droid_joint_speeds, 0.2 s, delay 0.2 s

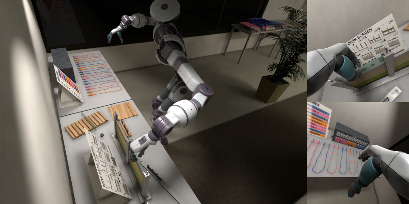R joints 21 86 9 132 -113 70 -136, 562 -407 351, 0 0 -100, 100 0 0, 119, tips 21 -14 152, 30 130 154, 6 130 154. L joints 138 120 -104 76 90 -59 -20, 298 998 254, 4 -2 -100, -90 -44 -3, 10, tips 21 -41 153, 29 -72 154, 6 -73 154. Torso joints 482. Base. Camera 309 1618 1150, -9 -77 -63, -100 5 8

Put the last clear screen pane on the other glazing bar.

[-0.02, -0.06, 0.04, -0.01, -0.01, 0.04, -0.04, 0.00, 0.000, 0.000, 0.000, 0.000, 0.000, 0.000, 0.000, 0.000, 0.000, -0.17, -0.02, 0.31, 0.20, -0.07, -0.18, 0.23, 0.90, 0.000, 0.000, 0.000, 0.000, 0.000, 0.000, 0.000, 0.000, 0.000, 0.000, 0.000, 0.000, 0.00]
